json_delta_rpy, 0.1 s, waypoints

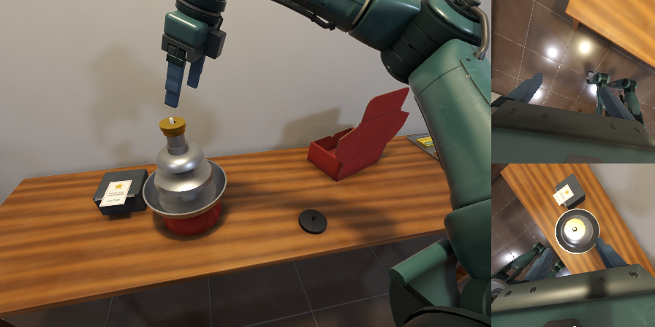R 514 -94 371, 21 29 -93, 81 -58 0, 82. L 342 471 269, 0 0 -100, 0 -100 0, 110. Base. Head -24 39. Camera 108 -35 516, 71 -32 -63, -41 -91 0

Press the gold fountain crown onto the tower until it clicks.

{"done": true}
